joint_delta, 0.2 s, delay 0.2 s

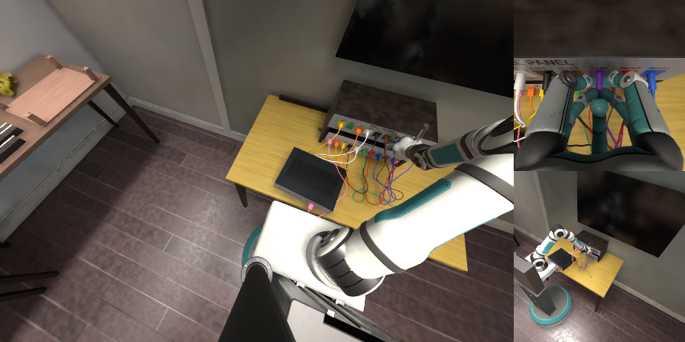R joints 29 34 113 115 22 7, 663 -233 953, 72 0 -70, -57 -59 -58, 18, tips 0 -22 147, 21 -7 147, 6 6 143, 12 -17 93, -8 -3 143. Torso joints 714. Base. Camera -1 208 1637, 39 16 -91, 37 -93 0

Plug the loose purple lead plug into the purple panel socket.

R501497503501501499503t500500500i500501500m505506500r500500501l492497500 B500500500
